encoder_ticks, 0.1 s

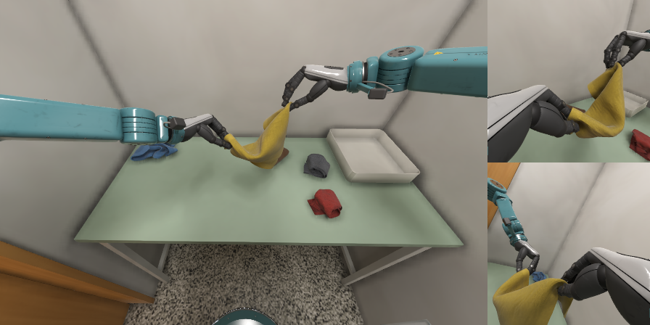R joints 128 51 -129 90 5 33 112, 567 -163 1142, 9 59 -81, 58 63 52, 0, tips 15 38 126, 22 53 126, 5 53 126. L joints 115 34 -125 102 49 -5 109, 539 6 1043, -12 -71 -70, -95 27 -12, 0, tips 15 -39 125, 21 -53 126, 3 -47 126. Torso joints 309. Base. Head -5 46. Camera 148 -7 1365, 69 -6 -72, -9 -100 0
3501,2632,577,3070,2102,2423,3321,0,15,38,126,22,53,126,5,53,126,3362,2433,629,3210,2600,1994,3286,0,15,-39,125,21,-53,126,3,-47,126,309,0,0,2048,1991,2571

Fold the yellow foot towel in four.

3502,2641,564,3091,2079,2396,3385,0,20,75,108,19,30,114,5,39,119,3436,2421,602,3244,2614,1926,3285,0,20,-74,108,19,-29,114,5,-35,119,308,0,0,2048,1991,2571
